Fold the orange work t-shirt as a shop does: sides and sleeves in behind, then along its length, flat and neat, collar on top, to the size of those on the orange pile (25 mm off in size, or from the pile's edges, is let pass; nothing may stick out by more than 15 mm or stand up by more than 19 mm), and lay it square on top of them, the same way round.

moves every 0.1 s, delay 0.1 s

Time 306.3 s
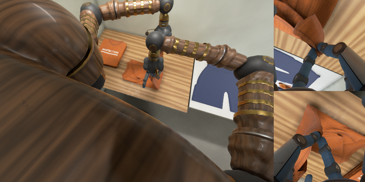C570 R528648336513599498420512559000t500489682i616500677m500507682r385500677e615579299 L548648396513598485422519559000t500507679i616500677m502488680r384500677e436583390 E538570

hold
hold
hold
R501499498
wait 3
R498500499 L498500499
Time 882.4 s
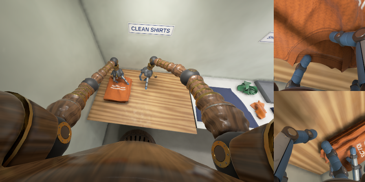C560 R518721417468594489406467489020t500480679i646500657m500520679r354500658e581612337 L444735427504600492439496421065t500543678i646500657m500458679r354500658e417631336 E505560

Lt500499500i499500501m499501500
Lt500496499i495500504m500506498r503500502
Lt500493498i492500506m500510496r507500506
Lt500495498i492500506m500509497r508500506
Lt500498500i492500506m500504500r508500506
Lt500500501i492500505m500499502r508500506
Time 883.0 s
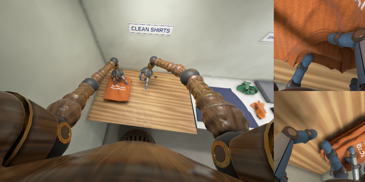C560 R518721417468594489406467489020t500480679i646500657m500520679r354500658e581612337 L444735426504600491439495421052t500538677i639500663m500466675r360500663e418631335 E505560

Lt500501501i494500505m500497502r508500505
Lr506500504
Li499500501r501500500
Lt500501501i502500498m500497501r496500497
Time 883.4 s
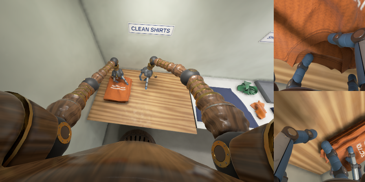C560 R518721417468594489406467489020t500480679i646500657m500520679r354500658e581612337 L444735426504600491439495421053t500538677i632500668m500466677r370500669e418631336 E505560

Li505500496r493500496
Li507500495r493500495
Li506500496m500497502r495500496
L500500498501500499500i505500497r496500497
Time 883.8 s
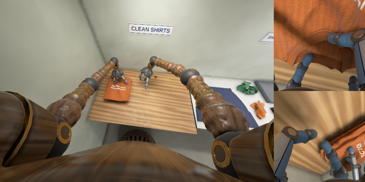C560 R518721417468594489406467489020t500480679i646500657m500520679r354500658e581612337 L444735426504600491439495421054t500538678i636500665m500465677r363500665e418631336 E505560

L500500498502500498500i504500497r496500497
L500500497502500498500r497500498
Li502500498r498500498
L500501498501500500500
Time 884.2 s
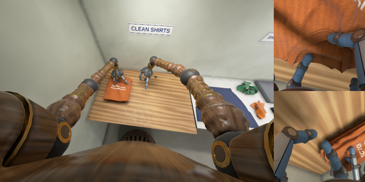C560 R518721417468594489406467489020t500480679i646500657m500520679r354500658e581612337 L444735427506600493439498421055t500538678i641500662m500464678r358500661e416632334 E505560

L501501498r499500499
hold
Lt500497499m500505498
L501501499t500489496i496500504m500516493r505500504
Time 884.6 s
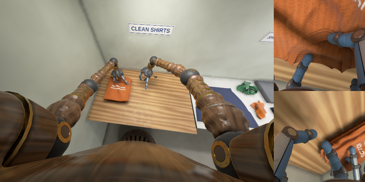C560 R518721417468594489406467489020t500480679i646500657m500520679r354500658e581612337 L444735427505600493439498421055t500538678i643500660m500463679r357500660e416633334 E505560

L502501500t500481492i492500506m500527487r508500506
L503501501t500479490m500527485r508500506
L503499501t500487495i492500506m500516492r508500506
L502498500t500497501i492500505m500502501r508500505
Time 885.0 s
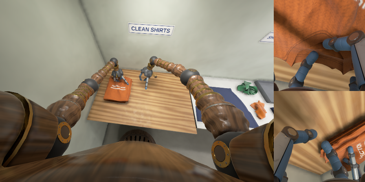C560 R518721417468594489406467489020t500480679i646500657m500520679r354500658e581612337 L445736427506600493439498421013t500520670i636500666m500488667r364500665e417632335 E505560

L502498499t500505505i492500505m500491508r508500505
Lt500506505i492500505m500490509r508500505
Lt500502504i492500505m500494507r508500505
Lt500499504i491500505m500498505r509500505
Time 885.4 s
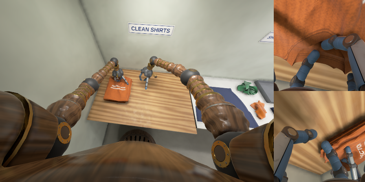C560 R518721417468594489406467489020t500480679i646500657m500520679r354500658e581612337 L445736428506600493439498421015t500520673i627500671m500486671r373500671e418632335 E505560

Li496500502r504500502
L500499498i502500499m500500502r497500498
Li508500495m500499502r491500495
Lt500503502i510500494r489500494
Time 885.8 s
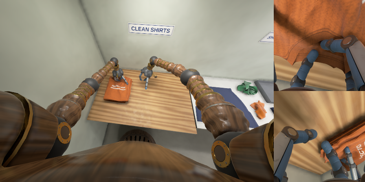C560 R518721417468594489406467489020t500480679i646500657m500520679r354500658e581612337 L445736428506600493439498421014t500517676i622500674m500484676r379500675e418632336 E505560

Li510500493m500498501r490500494
Li509500494r491500494
Li508500495r493500495
Li506500496m500498501r494500495
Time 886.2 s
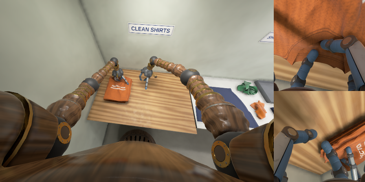C560 R518721417468594489406467489020t500480679i646500657m500520679r354500658e581612337 L445735428506600493439498421015t500517677i634500667m500483677r366500667e418631336 E505560

Lt500503502i504500497m500498501r495500496
Li504500497r496500497
Lr497500498
Li505500496m500498501r498500498
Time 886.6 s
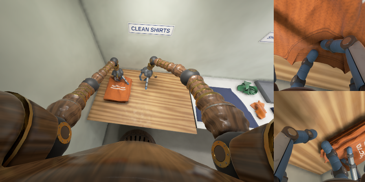C560 R518721417468594489406467489020t500480679i646500657m500520679r354500658e581612337 L445735428506600493439498421015t500517677i639500664m500483677r359500662e418631336 E505560

hold
Lr499500499
hold
Li501500499r499500499
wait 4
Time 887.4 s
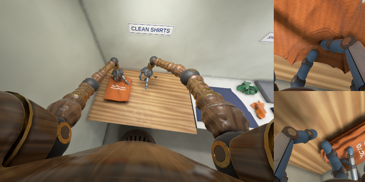C560 R518721417468594489406467489020t500480679i646500657m500520679r354500658e581612337 L445735428506600493439498421015t500517677i642500661m500482677r357500659e418631336 E505560

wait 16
L500497497
L500493497
L500489498e499493505
L500485498t500503501i505500496m500496501r497500498
L499482498t500509501m500490501
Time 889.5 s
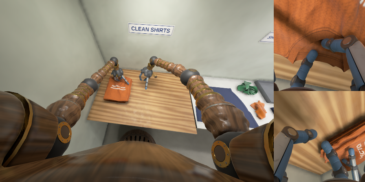C560 R518721417468594489406467489020t500480679i646500657m500520679r354500658e581612337 L445733428506600493439498421019t500520678i642500661m500481678r357500659e416631335 E505560

L501482498t500513500i503500497m500486500
L501483499t500511500m500488500
L500485498
L500487498
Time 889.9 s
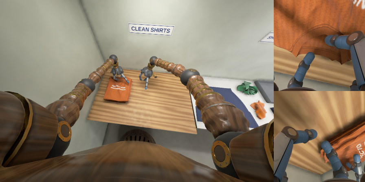C560 R518721417468594489406467489020t500480679i646500657m500520679r354500658e581612337 L445726428506600494439498421044t500532679i646500658m500469678r354500657e412631334 E505560

L501490498
L501494499
hold
hold
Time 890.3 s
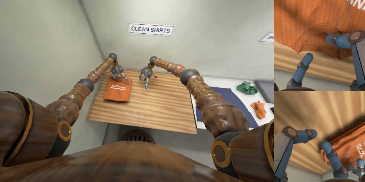C560 R518721417468594489406467489020t500480679i646500657m500520679r354500658e581612337 L445722428506600494439498421050t500535679i646500657m500465679r354500657e411631334 E505560

L500496496t500503500m500497500
L500492494t500508500m500492500
L499490492t500513500m500487500
L500488491t500516500m500483500
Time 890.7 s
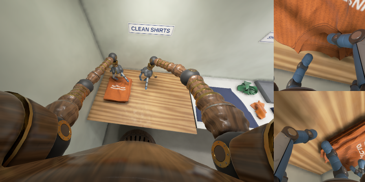C560 R518722417468594489406467489020t500480679i646500657m500520679r354500658e581612337 L445721427506600494439498421056t500538679i646500657m500462679r354500657e409632332 E505560

L500487490t500517500m500482500
L500486489
L500486490
L500487491
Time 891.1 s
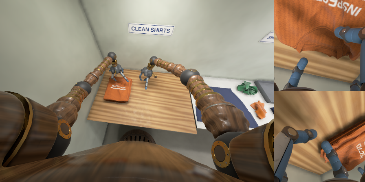C560 R518721417468594489406467489020t500480679i646500657m500520679r354500658e581612337 L445715423506600494439499421096t500558679i646500657m500443679r354500657e405634329 E505560

L499490492
L500492494
hold
hold
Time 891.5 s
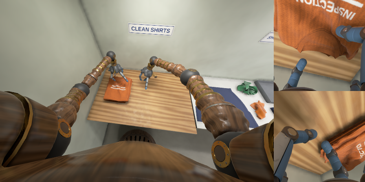C560 R518721417468594489406467489020t500480679i646500657m500520679r354500658e581612337 L444711421506600494439499421100t500560679i646500657m500440679r354500657e402635327 E505560

hold
hold
hold
L497498496
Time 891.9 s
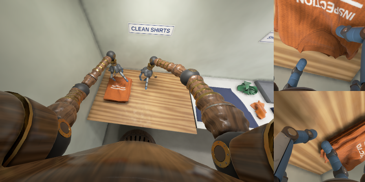C560 R518722417468594489406467489020t500480679i646500657m500520679r354500658e581612337 L444711420506600493439498421100t500560679i646500657m500440679r354500657e402635327 E505560

L492498494e495497501
L488499493
L486499493
L486499491
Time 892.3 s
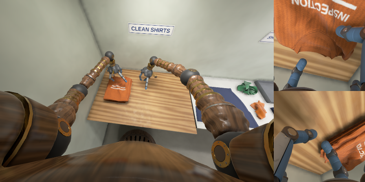C560 R518721417468594489406467489020t500480679i646500657m500520679r354500658e581612337 L440711419506600494439498421100t500560679i646500657m500440679r354500657e399635325 E505560

L486499491
L488499493
L492499494
L496499496
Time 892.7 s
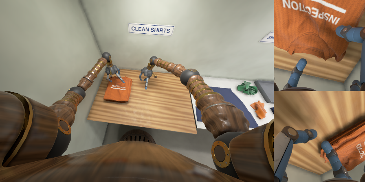C560 R518721417468594489406467489020t500480679i646500657m500520679r354500658e581612337 L435711416506600494439499421100t500560679i646500657m500440679r354500657e396637321 E505560

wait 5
L501499499
hold
hold
L502498499
L504498499 B500499501
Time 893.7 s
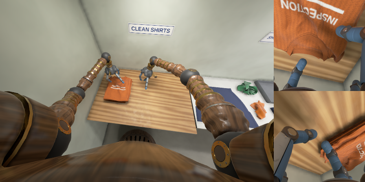C560 R518721417468594489406467489020t500480679i646500657m500520679r354500658e581612337 L434711416506600493439498421100t500560679i646500657m500440679r354500657e395637321 E505560

L508499500500501500500 B501499505
L513499500500502500500 B502500509
L517499501500502500500 B503501512
L520499501500503500500 B504500515
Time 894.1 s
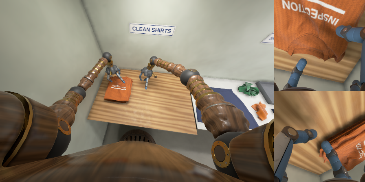C560 R518721417468594489406467489020t500480679i646500657m500520679r354500658e580612337 L437711416506600493438498422100t500560679i646500657m500440679r354500657e397637322 E505560

L523499501500504500500 B505500517
L526499501500504500500 B506500519
L528499500500504500500e514494513 B506500521
L529499500501504500500e514494513 B506500522
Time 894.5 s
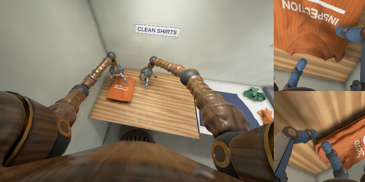C560 R518721417468594489406467489020t500480679i646500657m500520679r354500658e581612337 L447711417505600493434498425100t500560679i646500657m500440679r354500657e402636326 E505560

L529499499501504500500 B506500521
L528498498500504499500 B506500520
L526498499500504499500 B505500520
L524499499500504500500 B504500518
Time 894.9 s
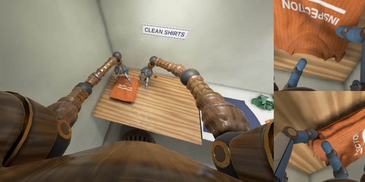C560 R518721417468594489406467489020t500480679i646500657m500520679r354500658e581612337 L459711417505600493429498430100t500560679i646500657m500440679r354500657e407635329 E505560

L520499498500503500500 B504500516
L516498497500502500500 B504500513
L512499498501502500500 B503500509
L508499499 B501500505
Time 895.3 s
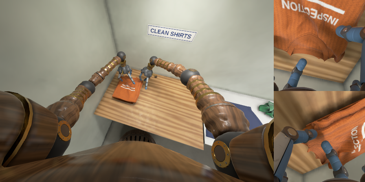C560 R518721417468594489406467489020t500480679i646500657m500520679r354500658e581612337 L468711417505600492426498433100t500560679i646500657m500440679r354500657e412634332 E505560

L504499498
hold
hold
hold
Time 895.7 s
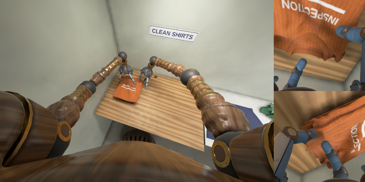C560 R518721417468594489406467489020t500480679i646500657m500520679r354500658e581612337 L470711417504600493425499434100t500560679i646500657m500440679r354500657e413634332 E505560

hold
hold
R500498498 L500498498
Re497504502 Le502502504
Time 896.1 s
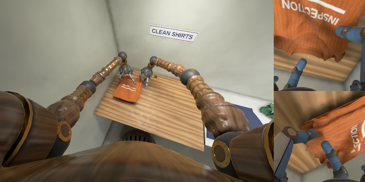C560 R518721417468594489406467489020t500480679i646500657m500520679r354500658e581612337 L470711417504600493425499434100t500560679i646500657m500440679r354500657e413634332 E505560

R501497498e500506502 Le501506505
Re502508502 Le501508506
Re502509503 L500498500e501509506
Re503510503 Le500511506
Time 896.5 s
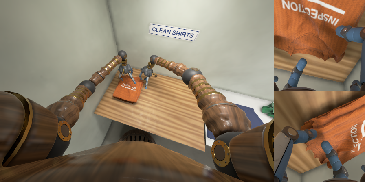C560 R518717417468594490406467489020t500480679i646500657m500520679r354500658e584610337 L470707417505600493425499434100t500560679i646500657m500440679r354500657e412634332 E505560

Re503511503 Le500511506
Re503511503 Le500512506
Re502511503 Le500512507
Re501511503 Le501511507
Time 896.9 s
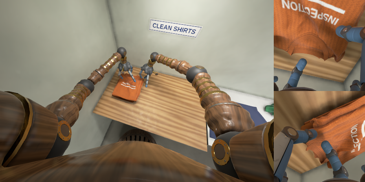C560 R518709417468594490406467489020t500480679i646500657m500520679r354500658e589606338 L470699417504600493425499434100t500560679i646500657m500440679r354500657e410632333 E505560

R501499498e500510502 Le501509506
R500500498e498509502 Le502507506
Re496507502 L501500498e502505505
Le503502505
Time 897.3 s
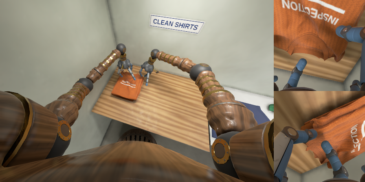C560 R518702417468594490406467490020t500480679i646500657m500520679r354500658e592602338 L470691417504600493425499434100t500560679i646500657m500440679r354500657e409630334 E505560

L500500499
hold
hold
hold
R501500500500500501500t500495500m500505500
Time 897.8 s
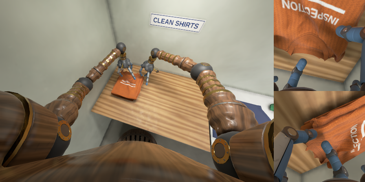C560 R518700417468594489406467489020t500480679i646500657m500520679r354500658e592602338 L470690417504600493425499434100t500560679i646500657m500440679r354500657e409629335 E505560

R501501502t500491500m500509500
R501502503500500502500
R501503504499500502500t500496500
R501503505499501502500
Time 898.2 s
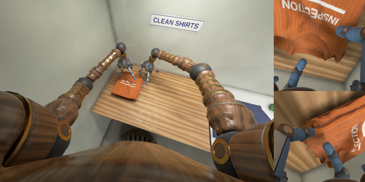C560 R518701418467594489407465490035t500472679i646500657m500527679r354500658e591603338 L470690417504600493425499434100t500560679i646500657m500440679r354500657e409629335 E505560

R500503505499501503500
R501505505499501503500
R501506504499500503500
R500506503499500504500
